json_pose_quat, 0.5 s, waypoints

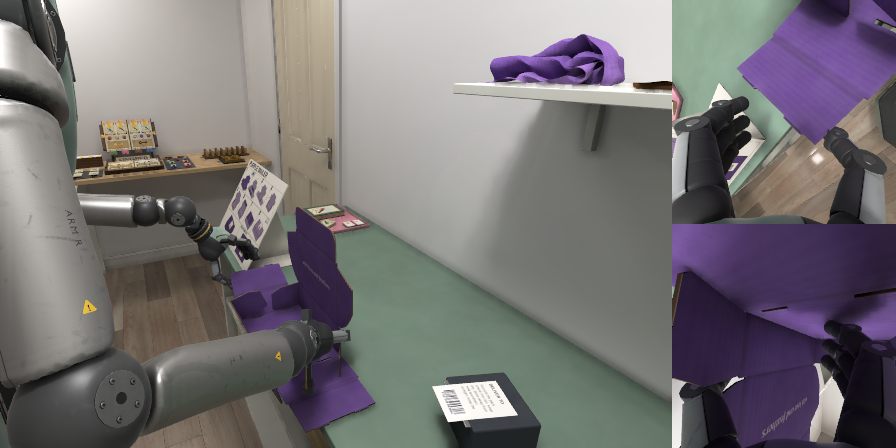R 484 -94 43, 55 63 -55, -80 57 -15, 89, tips 0 -55 145, 23 53 146, 0 52 147, -23 53 147. L 429 255 70, 57 -3 -82, -75 -43 -51, 81, tips 0 51 145, 23 -48 147, 0 -48 146, -23 -48 147. Base. Camera 133 -746 591, 48 80 -36, 85 -52 -1
{"right": {"position": [0.484, -0.094, 0.043], "rotation": [0.449, -0.435, 0.765, 0.156], "gripper": 0.089, "thumb": [0.000, -0.055, 0.145], "index": [0.023, 0.053, 0.146], "middle": [0.000, 0.052, 0.147], "ring": [-0.023, 0.053, 0.147]}, "left": {"position": [0.429, 0.255, 0.070], "rotation": [0.150, -0.804, 0.513, -0.261], "gripper": 0.081, "thumb": [0.000, 0.051, 0.145], "index": [0.023, -0.048, 0.147], "middle": [0.000, -0.048, 0.146], "ring": [-0.023, -0.048, 0.147]}, "base": [0.000, 0.000, 0.000]}

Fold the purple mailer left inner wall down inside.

{"right": {"position": [0.485, -0.094, 0.031], "rotation": [0.456, -0.439, 0.762, 0.135], "gripper": 0.087, "thumb": [0.000, -0.052, 0.145], "index": [0.023, 0.048, 0.148]}, "left": {"position": [0.412, 0.217, 0.126], "rotation": [0.052, -0.935, 0.203, -0.287], "gripper": 0.080, "thumb": [0.000, 0.049, 0.145], "index": [0.023, -0.047, 0.147], "middle": [0.000, -0.047, 0.146], "ring": [-0.023, -0.047, 0.147]}}
